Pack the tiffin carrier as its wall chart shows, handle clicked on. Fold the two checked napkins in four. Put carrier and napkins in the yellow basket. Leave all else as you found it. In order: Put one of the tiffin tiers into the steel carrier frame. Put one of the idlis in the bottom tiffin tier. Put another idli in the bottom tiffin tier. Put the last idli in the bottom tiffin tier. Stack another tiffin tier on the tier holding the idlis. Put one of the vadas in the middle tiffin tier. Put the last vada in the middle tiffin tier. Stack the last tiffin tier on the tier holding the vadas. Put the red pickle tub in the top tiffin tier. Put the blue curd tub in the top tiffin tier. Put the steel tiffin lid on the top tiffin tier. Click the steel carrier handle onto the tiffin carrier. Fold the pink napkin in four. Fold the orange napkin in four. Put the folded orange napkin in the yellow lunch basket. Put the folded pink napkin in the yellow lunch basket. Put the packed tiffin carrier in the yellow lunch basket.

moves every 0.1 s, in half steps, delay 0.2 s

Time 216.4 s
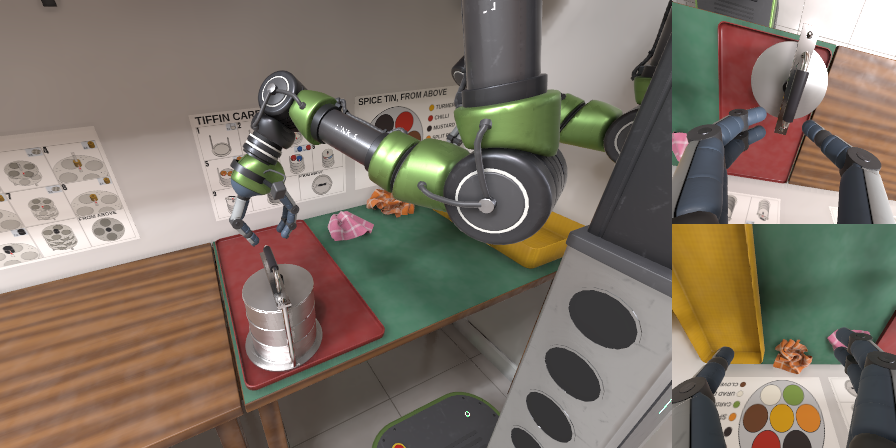C530 R587569468490598518413501451110t500436646i512563647m488563647e632538386 L466575378500600503416502446040t500529646i512472647m488472646e545535330

R475516525511540523500t500512500i500488500m500488500 L501502552525464506500
R475516525511540523500t500511500i500489500m500489500 L501502552525464506500
R474516527511540523500t500511500i500489500m500489500 L501502552526464504500
R474516527510538522500t500511500i500488500m500488500 L501502552526464504500
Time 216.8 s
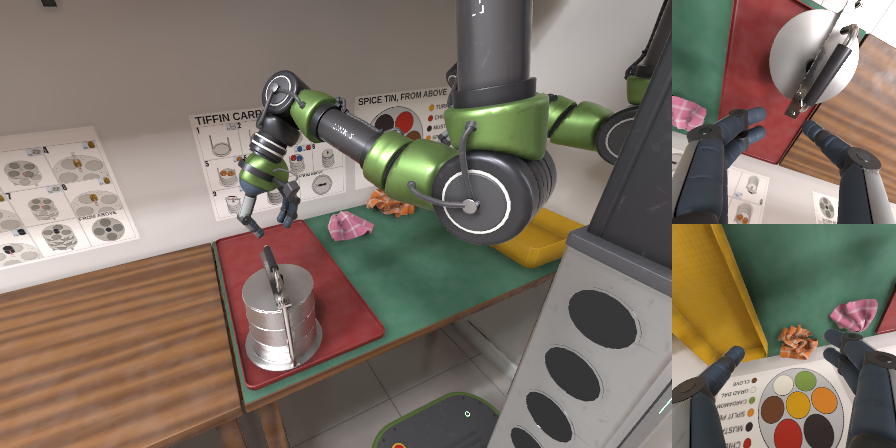C530 R583572472483595527405491470084t500448646i512550647m488550647e630538388 L466576387495599516428507431040t500529646i512472647m488472646e542535331

R475516525510538522500t500511500i500488500m500488500 L501502552525464506500
R474516524510538522500t500512500i500488500m500488500 L503504553525464506500
R474516524511540523500t500505499i500496499m500496499 L503504553525466506500
R473516521511540523500t500518495i500487497m500487497 L504506551525464506500
